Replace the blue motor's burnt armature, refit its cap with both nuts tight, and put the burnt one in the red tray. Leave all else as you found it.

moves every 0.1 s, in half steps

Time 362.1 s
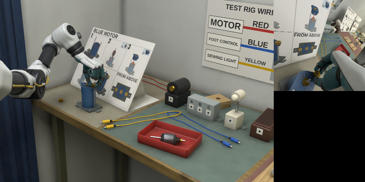C522 R462623579500600500599500483011t514532624i524559626m506559625r490540559l479540553e417597509

R499494498500554500500
hold
Ri499492497r500501499l500501499
R499496498500502500500
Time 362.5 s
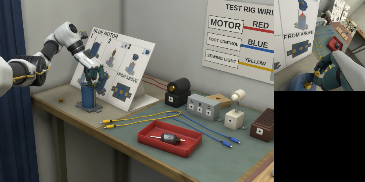C522 R462623579500600500592500460011t514532624i524559626m506559625r490541557l478541552e418587512

hold
R499494498t505514496r499501499
Rt503509498i499495499m500497499r500501499
Rt501502500i500499500m500499500r501500500
Rt500498500i500501500m500502500r500499500
Rt500497500i500504500m500504500
Rt500494499i500508499m500507499r500500501l500500501
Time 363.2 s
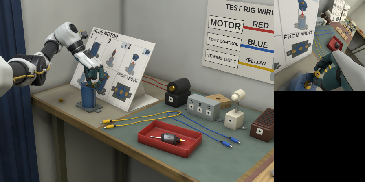C522 R462622580499600500592501460015t514530625i525560626m505561625r490541556l478541551e418586513

Rt501493500i499509500m500509500r500498503l501498503
Rt501496500i499506500m501506500r500499506l501498505
Rt501499500r500499504l500499504
R498492497r500500503l500499502
